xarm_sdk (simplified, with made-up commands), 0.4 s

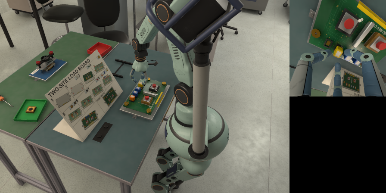R 267 -220 94, 1 0 -100, 19 98 0, 39, tips 0 -27 146, 24 14 146, -24 14 146. Base. Camera 11 847 987, 15 -71 -68, -98 -22 1
arm.set_servo_cartesian([267.1, -220.2, 93.5, 180.0, 0.5, 169.1])
arm.set_gripper_position(236)
arm.move_thumb(0.0, -27.1, 146.2)
arm.move_index(24.3, 13.8, 146.4)
arm.move_middle(-24.5, 13.9, 146.2)
base.move(0.0, 0.0, 0.0)

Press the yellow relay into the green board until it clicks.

arm.set_servo_cartesian([266.9, -220.1, 93.3, 179.9, 0.5, 169.1])
arm.set_gripper_position(176)
arm.move_thumb(0.0, -21.4, 146.2)
arm.move_index(18.8, 11.0, 146.5)
arm.move_middle(-19.3, 11.3, 146.2)
base.move(0.0, 0.1, 0.0)
